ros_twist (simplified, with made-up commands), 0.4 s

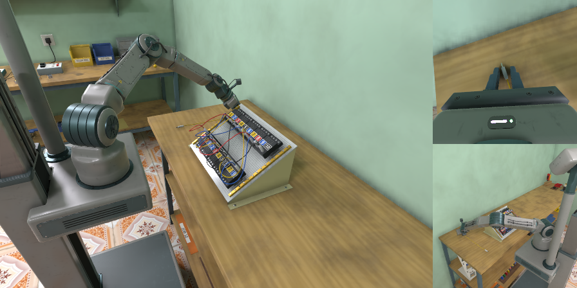R 727 305 16, 68 -19 -70, -27 -96 0, 24. Base. Camera 124 -675 564, 35 76 -55, 91 -41 1

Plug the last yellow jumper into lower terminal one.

twist: {linear: {x: -0.002, y: 0.001, z: 0.008}, angular: {x: 0.01, y: 0.00, z: 0.01}}
gripper: {position: 0.000}
cmd_vel: {linear: {x: 0.000, y: 0.000}, angular: {z: 0.000}}
